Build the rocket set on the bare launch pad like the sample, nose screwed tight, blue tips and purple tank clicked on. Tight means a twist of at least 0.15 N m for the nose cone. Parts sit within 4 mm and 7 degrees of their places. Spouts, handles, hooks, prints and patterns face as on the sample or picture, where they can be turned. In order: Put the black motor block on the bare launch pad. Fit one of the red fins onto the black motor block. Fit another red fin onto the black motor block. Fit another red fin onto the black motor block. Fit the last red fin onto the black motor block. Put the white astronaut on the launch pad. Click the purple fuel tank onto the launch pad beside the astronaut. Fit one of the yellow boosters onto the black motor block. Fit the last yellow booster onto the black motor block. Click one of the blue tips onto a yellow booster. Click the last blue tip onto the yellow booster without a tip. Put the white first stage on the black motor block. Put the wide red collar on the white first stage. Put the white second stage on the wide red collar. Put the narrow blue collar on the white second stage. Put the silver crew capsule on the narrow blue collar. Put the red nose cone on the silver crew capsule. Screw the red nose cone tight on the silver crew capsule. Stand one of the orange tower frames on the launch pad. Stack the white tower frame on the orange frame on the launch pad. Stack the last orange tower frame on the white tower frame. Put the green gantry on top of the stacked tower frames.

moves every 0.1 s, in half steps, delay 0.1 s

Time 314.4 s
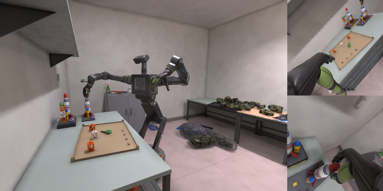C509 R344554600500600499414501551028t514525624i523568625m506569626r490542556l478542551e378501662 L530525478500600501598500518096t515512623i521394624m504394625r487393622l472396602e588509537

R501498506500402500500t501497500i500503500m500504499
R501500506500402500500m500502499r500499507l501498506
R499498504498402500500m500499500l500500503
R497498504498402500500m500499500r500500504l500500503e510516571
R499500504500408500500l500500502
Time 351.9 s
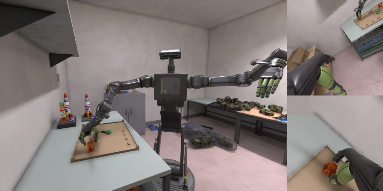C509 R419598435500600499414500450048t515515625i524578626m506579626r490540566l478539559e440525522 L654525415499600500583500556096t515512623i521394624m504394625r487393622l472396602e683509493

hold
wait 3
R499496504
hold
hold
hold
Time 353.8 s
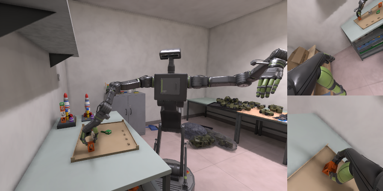C509 R419599435500600499414499450029t515525624i523570625m507570625r490540564l479540557e440525522 L654525415499600500583500556096t515512623i521394624m504394625r487393622l472396602e683509493

Rm499492498r500500497l500500498
Rr500500497l500500498
R500498502
R500496502r500501497l500501498
R500484502
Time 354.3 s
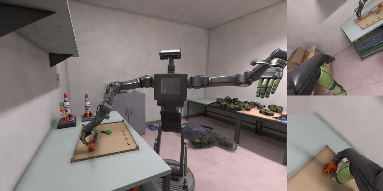C509 R419599435500600499414499450029t515525624i523569626m506569625r490540560l479540554e440525522 L654525415499600500583500556096t515512623i521394624m504394625r487393622l472396602e683509493

R500468502
R500452502i500493498r500501498l500501498
R499442504
R500448502
R500462502r500501499
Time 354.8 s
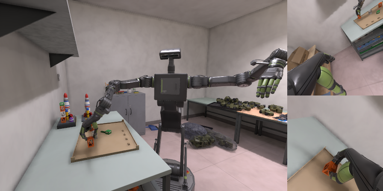C509 R419588435500600498414499450029t515525624i524569625m506569625r490542556l478542551e439520524 L654525415499600500583500556096t515512623i521394624m504394625r487393622l472396602e683509493

R500480502
hold
hold
hold
B500498493
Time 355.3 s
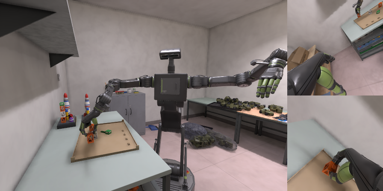C509 R419584435500600499414499450029t515525624i524569625m506569625r490542556l478542551e438519524 L654525415499600500583500556096t515512623i521394624m504394625r487393622l472396602e683509493

B501495481
B502492468
R493502503500500498500 B502489456
B502486445
R497498504 B503483437
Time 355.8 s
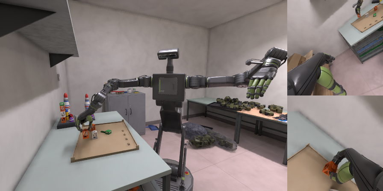C509 R402584453500600499408500460029t515525624i524569625m506569625r490542556l478542551e433520536 L634525406499600501588500547096t515512623i521394624m504394625r487393622l472396602e673509482

B503482432
B503481428
B503481426
B503482428
Rt500514497r499501500 B503483432
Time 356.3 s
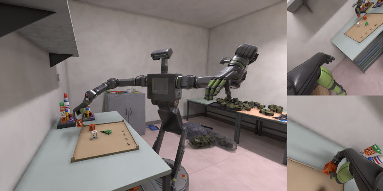C509 R370584502500600499401500486029t515525624i524569625m506569625r490542556l478542551e422519573 L581525395500600501598500521096t515512623i521394624m504394625r487393622l472396602e640509458

B503484438
B502486446
B502489456
B502492468
B501495482
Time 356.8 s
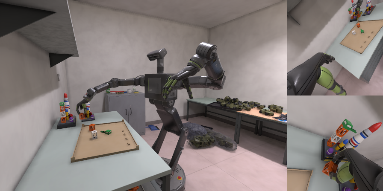C509 R355584545500600499400500507029t514525624i524569625m506569625r489543556l478542551e421519606 L539525396500600501600500500096t515512623i521394624m504394625r487393622l472396602e608509445

hold
L504500499
hold
hold
hold
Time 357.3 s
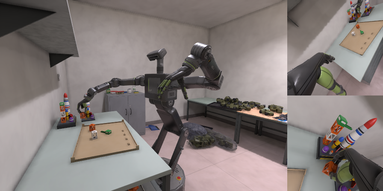C509 R355584549500600499400500508029t514525624i524569625m506569625r489543556l478542551e422519610 L535525396500600501600500498096t515512623i521394624m504394625r487393622l472396602e603509444

hold
hold
hold
hold
R500500508500496500500
R496502518500492500500
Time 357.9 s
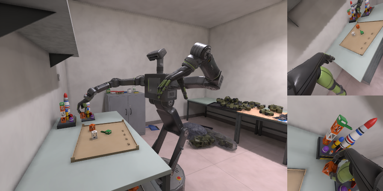C509 R355584549500600499400500508029t514525624i524569625m506569625r489543556l478542551e422519610 L535525396500600501600500498096t515512623i521394624m504394625r487393622l472396602e603509444

R494504531498484500500
R494506542498478500500
R491508553500472500500
R488510557498468500500
R488512561498466500500
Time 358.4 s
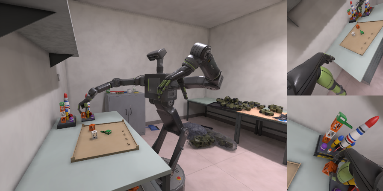C509 R353586558500600499400500491029t514525624i524569625m506569625r489543556l478542551e424520620 L535525396500600501600500498096t515512623i521394624m504394625r487393622l472396602e603509444

R488514559498468500500
R489516553500470500500
R491516545500474500500
R496512532498482500500
R498506522500490500500t502515496
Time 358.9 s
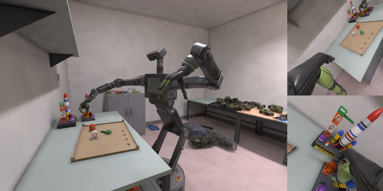C509 R350591572501600498407500463029t514525624i524569625m506569625r489543556l478542551e427522631 L535525397500600501600500498096t515512623i521394624m504394625r487393622l472396602e603509444

R498502510500494500500
hold
R502498500
hold
hold
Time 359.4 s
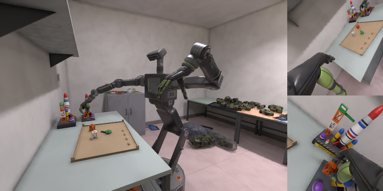C509 R349592575501600498409500458029t515525624i524569625m506569626r489543556l478542551e428522632 L535525396500600501600500498096t515512623i521394624m504394625r487393622l472396602e603509444

hold
R504498501
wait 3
R502500500
R502504500502500500500
R502508500
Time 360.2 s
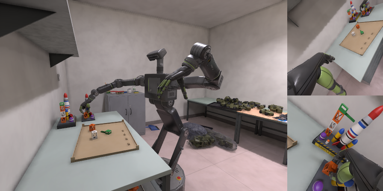C509 R349592575501600498409500458029t515525624i524569625m506569626r489543556l478542551e428522632 L535525397500600501600500498096t515512623i521394624m504394625r487393622l472396602e603509444

R502508502
R502508502
R502510500500502502500
R502510500
R502508500
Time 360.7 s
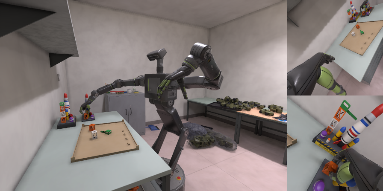C509 R349595575500600499409499459029t515525624i524569625m506569626r489543556l478542551e428523631 L535525397500600501600500498096t515512623i521394624m504394625r487393622l472396602e603509444

R502506502
hold
hold
Rt501511498i499494499m500494498
R500498502500498500500t500504499i500498499m500498499
Rt500499500i500501500m500501500
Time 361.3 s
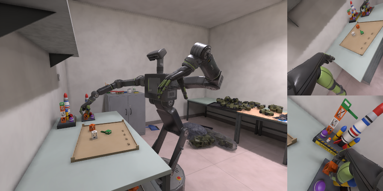C509 R349596575500600499409499459029t515525624i524569625m506569625r489543556l478542551e428524631 L535525396500600501600500498096t515512623i521394624m504394625r487393622l472396602e603509444

R502498502500500500500t500497500i500503500m500503500
Rt500496500i500505500m500505500
Rt500494500i500507500m500507500r500500503l500500502
Ri500504500m500504500r500500504l501498505
Rr501496505l501497504
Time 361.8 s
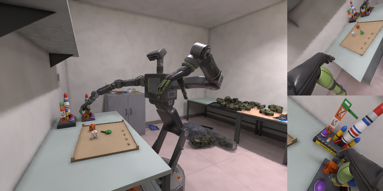C509 R349596575500600499409499458040t515520624i524575625m506575625r489543557l478542552e428524631 L535525396500600501600500498096t515512623i521394624m504394625r487393622l472396602e603509444

R502496500t500497500i500502500m500502500r500498505l501498504
R502486498r500500503l500500503e496490497
R506476493r500501503l500501503
R515468477r500500502l500500502
R527466459
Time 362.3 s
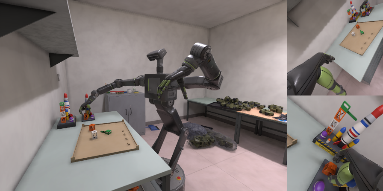C509 R349594574500600499409499458048t515515624i524578625m506578625r490541564l478540558e428522631 L535525397500600501600500498096t515512623i521394624m504394625r487393622l472396602e603509444

R541472437500498500500r500499501
R551484421r500499501
R557492412500496500500
R557496410e485496456
R560496408500496500500
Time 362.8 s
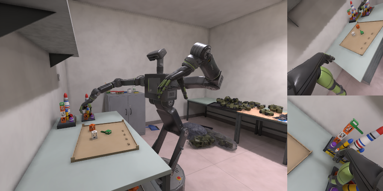C509 R362588553500600499410499456048t515515624i524578625m506578625r490540566l478539559e425520625 L535525396500600501600500498096t515512623i521394624m504394625r487393622l472396602e603509443

R560496408
R559498410500498500500
R557496410500496500500e489504436
R557496410e490502429
R557496410500498500500e493504423
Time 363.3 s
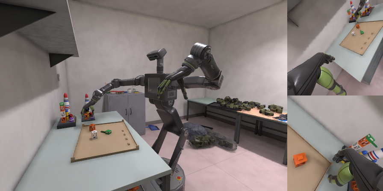C509 R378588527500600499411499454048t515515624i524578625m506578625r490540566l478539559e422521609 L535525396500600501600500498096t515512623i521394624m504394625r487393622l472396602e604508444

R559496410500496500500e497502424
R557498410
R557498410498498500500
R559500410498496500500
R557502412e518506410
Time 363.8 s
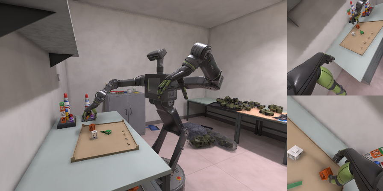C509 R392588503500600499412499452048t515515624i524578625m506578625r490540566l478539559e422523591 L535525396500600501600500498096t515512623i521394624m504394625r487393622l472396602e603509444

R557502412500498500500e525504409
R551500419500496500500e528506414
R547502430
R533498450
R521498469
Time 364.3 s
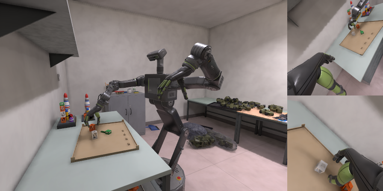C509 R408589478500600500414500449048t515515624i524578625m506578625r490540566l478539559e430525566 L535525396500600501600500498096t515512623i521394624m504394625r487393622l472396602e603509444

R509498487
R504498499
hold
hold
hold
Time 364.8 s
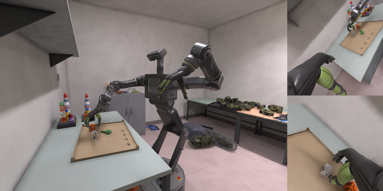C509 R409589475500600499414500449048t515515624i524578625m506578625r490540566l478539559e431525564 L535525396500600501600500498096t515512623i521394624m504394625r487393622l472396602e603509444

hold
R499498504
R497498505
hold
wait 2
R502502502
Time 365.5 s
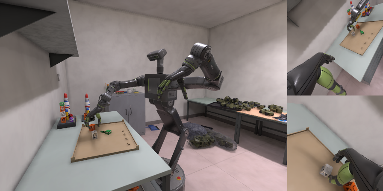C509 R409589475500600499414500449048t515515624i524578625m506578625r490540566l478539559e431525564 L535525396500600501600500498096t515512623i521394624m504394625r487393622l472396602e603509443

R502510502
R500522502
R500530502500500502500
R502532502
R501530504
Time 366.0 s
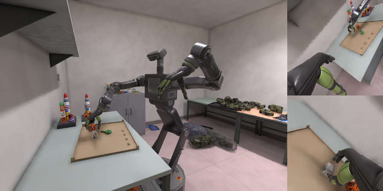C509 R409596475499600500414499449048t515515624i524578625m506578625r490540566l478539559e432529563 L535525396500600501600500498096t515512623i521394624m504394625r487393622l472396602e603509443

R499520504
R502510502
hold
hold
hold
Rt500512500i500488500m500488500
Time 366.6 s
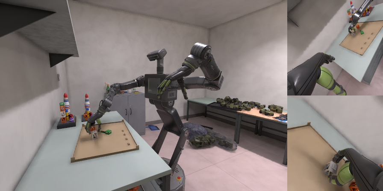C509 R409599475499600500414499449048t515515624i524578625m506578625r490540566l478539559e432531563 L535525396500600501600500498096t515512623i521394624m504394625r487393622l472396602e603509443

Rt501504499i500498500m500498499l501500500
Rt500503500i500497500m500496500
Rt500503500i500495500m500495500
Rt500503500i500496500m500495500
R499498504t500504500i500495500m500496500
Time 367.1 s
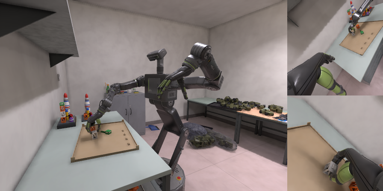C509 R409599475499600500414499449032t515522624i524570625m506570626r490540566l479539559e432531563 L535525396500600501600500498096t515512623i521394624m504394625r487393622l472396602e603509443

Ri500499499m500499499
Rt501509498i499497499m500496498r500501498l500500499
Rt501514497i499495499m500494498r500500497l500500497
Rt501514497i499494499r500500497l501500497
Ri499492499m500493498r500500497
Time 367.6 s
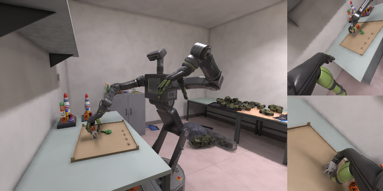C509 R409599475499600500414499449030t515524624i524569625m506569625r490540563l479539557e432531563 L535525396500600501600500498096t515512623i521394624m504394625r487393622l472396602e603509443

Rt501513497m500492498r500500497l501501498
Rr500500497l500500498
Rt501514497m499493498r500500497l500500498
R502496502r500501497l500500498
R499486504
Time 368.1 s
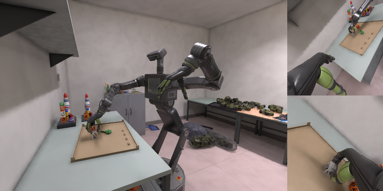C509 R409599475499600499414499449029t515524624i523568626m506568625r490540559l479540554e432531563 L535525396500600501600500498096t515512623i521394624m504394625r487393622l472396602e603509443

R496474507r500501498l500501498e495482503
R490460520e486472518
R481452535e479472532
R469448553498502498500r499501499l500501499e473474552
R462446568e471470563
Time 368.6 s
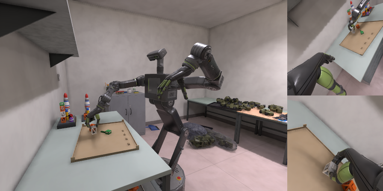C509 R406590480499600499414499449029t515524624i523568626m506568625r490541557l478541552e429526568 L535525396500600501600500498096t515512623i521394624m504394625r487393622l472396602e603509444

R456450577500502500500e473470572
R453456582t500514497r500502499e477472571
R450464584500502500500
R448470585
R447482587500502498500
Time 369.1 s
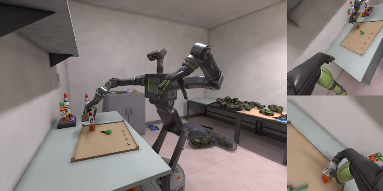C509 R392577504499600499413499451029t514524624i523568626m506568625r490543556l478542551e421518593 L535525396500600501600500498096t515512623i521394624m504394625r487393622l472396602e603509444

R447490589
R447496589500502500500e500494567
R445498591500504500500e504492568
R445498591500504500500e507494565
R447500591
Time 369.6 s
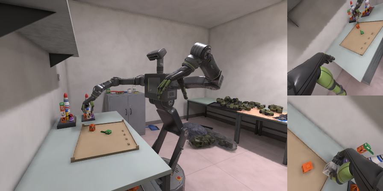C509 R378577526500600499412499453029t514524624i523568626m506568625r490543555l478542551e422517610 L535525396500600501600500498096t515512623i521394624m504394625r487393622l472396602e604508444

R447496591500502500500
R447498591
R445500591500502500500
R445500591500504500500
R447500589e515496538
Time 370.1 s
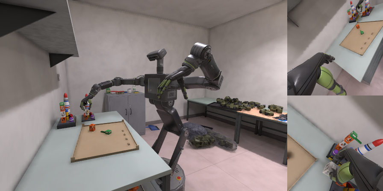C509 R363577551500600499411499455029t514524624i523568626m506568625r490543555l478542551e425517626 L535525396500600501600500498096t515512623i521394624m504394625r487393622l472396602e603509443

R449502588500502502500e510498529
R453504578e510502522
R462508566500502500500e504504511
R472506547
R484504529
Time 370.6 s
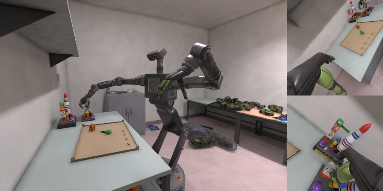C509 R351578572500600498410499457029t514524624i523568626m506568625r490543555l478542551e428517634 L535525397500600501600500498096t515512623i521394624m504394625r487393622l472396602e603509444

R493502515
hold
hold
hold
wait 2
R502496498
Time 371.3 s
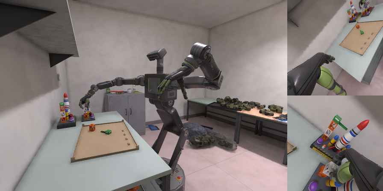C509 R349579575500600498410499457029t514524624i523568626m506568625r490543555l478542551e429518634 L535525396500600501600500498096t515512623i521394624m504394625r487393622l472396602e603509444

hold
R504498501
hold
R502498502
hold
R500500500
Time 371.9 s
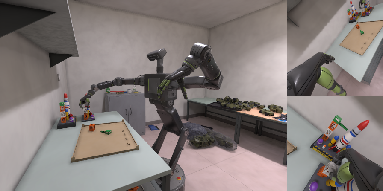C509 R349579575500600498410499457029t514524624i523568626m506568625r490543555l478542551e429518634 L535525397500600501600500498096t515512623i521394624m504394625r487393622l472396602e603509444

R500504500498502500500
R502506502496502499500
R502508502
R502510502498500500500t502514497
R502510500
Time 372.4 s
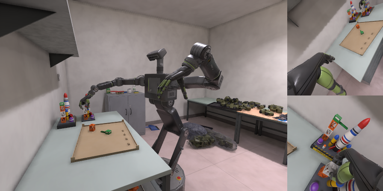C509 R349581575500600497409499458029t514524624i523568626m506568625r490543555l478542551e429519634 L535525397500600501600500498096t515512623i521394624m504394625r487393622l472396602e603509444

R502508500
R502506502
R502504502
R502502502
hold
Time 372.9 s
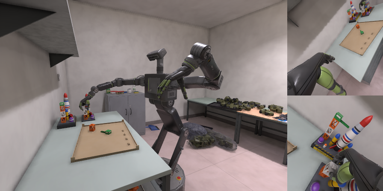C509 R349583575500600496409499458029t515524624i523568626m506568625r490543555l478542551e429519634 L535525396500600501600500498096t515512623i521394624m504394625r487393622l472396602e603509444

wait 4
R502500502
hold
hold
R500500502t500509498i500496499m500496499
Rt500501500i500499500m500499500
Rt500498500i500502500m500502500
Rt500497500i500504500m500504500
Rt500494500i500508500m500508500r500499501l500499501
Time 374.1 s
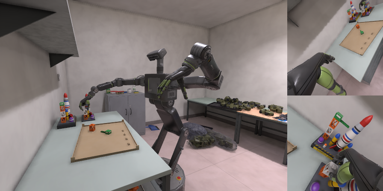C509 R349583575500600496409499458033t515522624i524570626m506569625r490543555l478542551e428520634 L535525396500600501600500498096t515512623i521394624m504394625r487393622l472396602e603509443

Rr500499502
Rt500497500r500498506l501498505
Ri500501500m500501500r500499504l501499504
Rr500499506
Rr500499505l500500502
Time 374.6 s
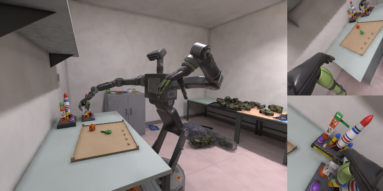C509 R349584575500600496409499458045t515517624i524577626m506577626r490541561l478540555e428520634 L535525397500600501600500498096t515512623i521394624m504394625r487393622l472396602e603509444

R502496500t500501500
Rr500500502l500500502
Rr500500501
Rl501500502
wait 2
R502486500t500498500i500502500m500502500
R505476497500498500500
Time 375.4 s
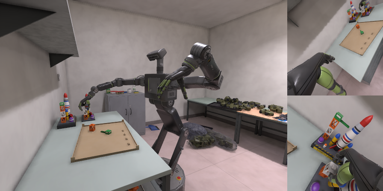C509 R349583575500600496409499458044t515517624i524577626m506577626r490540566l479539559e429520634 L535525396500600501600500498096t515512623i521394624m504394625r487393622l472396602e603509444

R513470484500492500500
R522470470500486500500
R534478452500478500500
R544488435500470500500
R550502426502466500500e490500478
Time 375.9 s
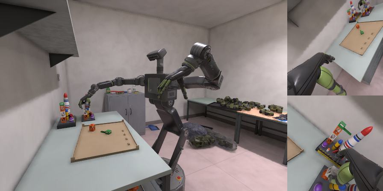C509 R354577568500600496414499448048t515516624i524579626m506579626r490540566l479539559e428518634 L535525397500600501600500498096t515512623i521394624m504394625r487393622l472396602e603509444

R554512423502466500500e489500473
R554514423500464500500e490504471
R555516421500464500500
R554518423500464500500
R554516423500464500500
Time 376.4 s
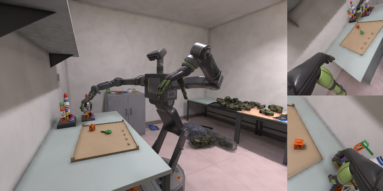C509 R369581544501600499439499421048t515516624i524579626m506579626r490540566l479539559e425520624 L535525396500600501600500498096t515512623i521394624m504394625r487393622l472396602e603509444

R553516423500464502500
R553516423500464502500e488512447
R553516423500466500500e490510441
R552514425500466500500
R549514432498468500500
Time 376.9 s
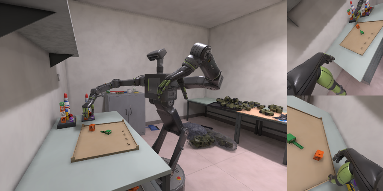C509 R382585524500600500466500406048t515516624i524579626m506579626r490540566l479539559e422523613 L535525396500600501600500498096t515512623i521394624m504394625r487393622l472396602e603509444

R540512445498474500500
R528508461500482502500
R519504477500488502500
R510500492
hold
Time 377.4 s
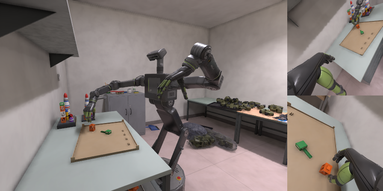C509 R391588509499600499488499401048t515516624i524579626m506579626r490540566l479539559e422527602 L535525396500600501600500498096t515512623i521394624m504394625r487393622l472396602e603509444

R500498502
hold
hold
R500504502
R500510502500498500500
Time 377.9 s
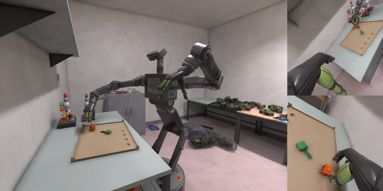C509 R392588509499600499488499401048t515516624i524579626m506579626r490540566l479539559e422527601 L535525396500600501600500498096t515512623i521394624m504394625r487393622l472396602e603509444

R499522504
R499530504
R502534502
R502530502e502510490
R502520502
